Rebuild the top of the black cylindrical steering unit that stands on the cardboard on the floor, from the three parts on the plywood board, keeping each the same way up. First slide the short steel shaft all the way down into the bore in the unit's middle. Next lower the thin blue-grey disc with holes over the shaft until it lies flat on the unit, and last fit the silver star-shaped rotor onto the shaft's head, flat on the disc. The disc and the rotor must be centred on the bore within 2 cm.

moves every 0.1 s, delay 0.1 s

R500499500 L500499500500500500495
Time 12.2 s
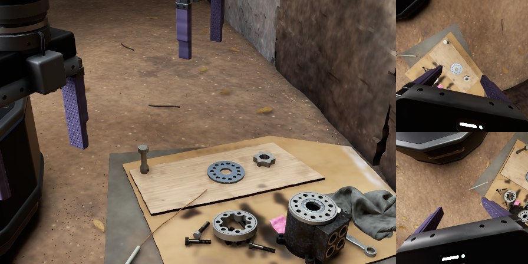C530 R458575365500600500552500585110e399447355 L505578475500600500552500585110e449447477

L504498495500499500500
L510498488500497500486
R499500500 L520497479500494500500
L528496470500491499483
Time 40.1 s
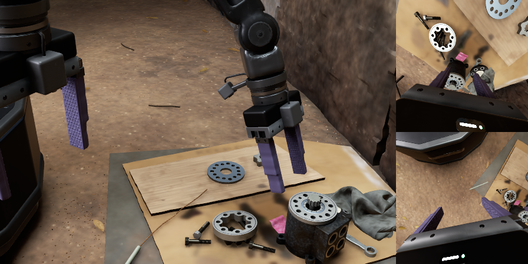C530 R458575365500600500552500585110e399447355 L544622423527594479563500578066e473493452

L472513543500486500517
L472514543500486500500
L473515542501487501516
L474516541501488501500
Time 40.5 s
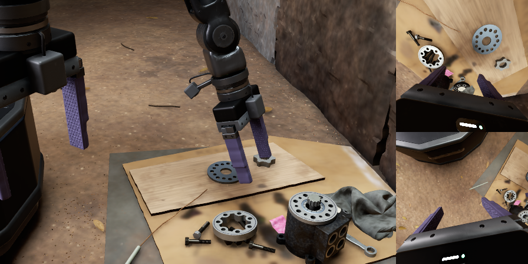C530 R458575365500600500552500585110e399447355 L531628443530594485545500589092e472489463

L475516538500488500508
L481515529500491500500
L488513518500494500500
L494508509
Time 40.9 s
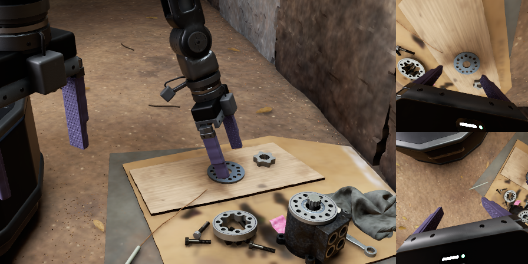C530 R458575365500600500552500585110e399447355 L521635459532594490529500596108e470491474

hold
hold
hold
hold
hold
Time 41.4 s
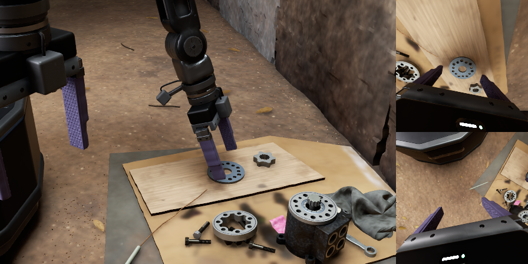C530 R458575365500600500552500585110e399447355 L519637461532594491527500596108e470493476

L501499499
hold
hold
hold
L503506499500500500494
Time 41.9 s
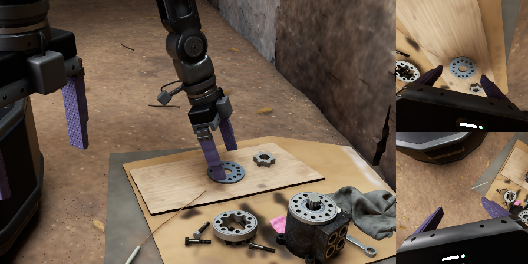C530 R458575365500600500552500585110e399447355 L520637461532594491527500596108e470493475

L506512499500500500488
L504512499
L502507500
L500503500
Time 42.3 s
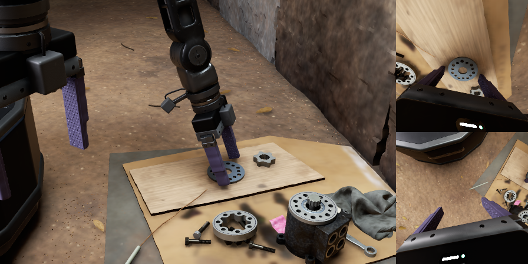C530 R458575365500600500552500585110e399447355 L521642460531595491527500596096e470498474

hold
hold
L500499500500500500476
hold
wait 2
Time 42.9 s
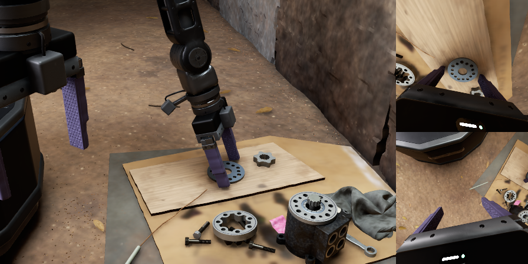C530 R458575365500600500552500585110e399447355 L521643460531595491527500596093e471499474

hold
hold
hold
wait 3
L502488497
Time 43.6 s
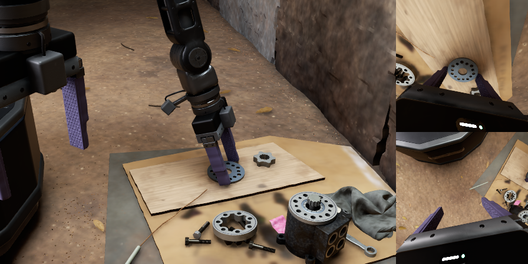C530 R458575365500600500552500585110e399447355 L521643460531595491527500596081e471499474

L505478491
L512470481
L518467470
L523468464
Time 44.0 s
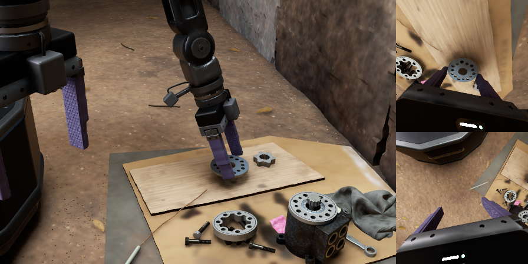C530 R458575365500600500552500585110e399447355 L525633454531594491527500596081e472489466

L526472460
L527475458501501500500
L527476457e496497449
L527478456
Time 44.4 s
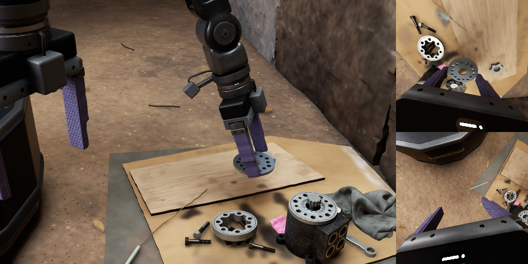C530 R458575365500600500552500585110e399447355 L535623439531595491527500596081e472485450

L528480456
L529483456
L528487457500501499500
L523497463
